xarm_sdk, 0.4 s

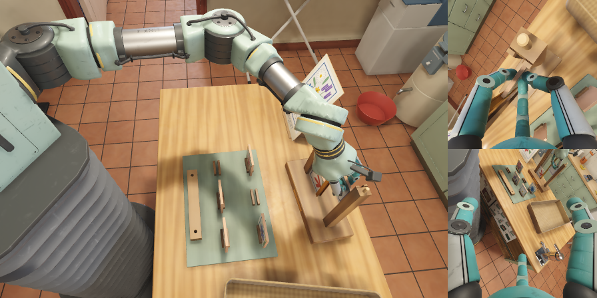R 329 -237 373, 24 80 -55, 96 -27 3, 142, tips 0 -82 147, 71 41 147, -71 41 147. L 685 384 205, 47 12 -88, 20 -98 -3, 6, tips 0 8 146, 14 -9 148, -8 -3 145. Base. Camera 565 -2 802, -25 48 -84, 88 48 1
right.set_servo_cartesian([329.2, -236.6, 373.0, 177.4, -56.7, 76.5])
right.set_gripper_position(850)
right.move_thumb(0.0, -81.8, 146.7)
right.move_index(70.7, 40.8, 146.7)
right.move_middle(-70.7, 40.8, 146.7)
left.set_servo_cartesian([684.9, 384.1, 204.9, -178.0, -28.8, 10.8])
left.set_gripper_position(37)
left.move_thumb(0.0, 7.8, 146.0)
left.move_index(14.2, -9.4, 148.0)
left.move_middle(-7.7, -3.4, 145.1)
base.move(0.0, 0.0, 0.0)

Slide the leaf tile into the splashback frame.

right.set_servo_cartesian([329.4, -237.0, 372.9, 177.3, -56.7, 76.5])
left.set_servo_cartesian([684.8, 382.8, 137.3, -163.9, -27.3, 4.8])
left.set_gripper_position(0)
left.move_thumb(0.0, 4.8, 145.0)
left.move_index(6.8, -4.3, 143.8)
left.move_middle(-6.3, -3.2, 144.6)
base.move(0.1, 0.3, 0.0)
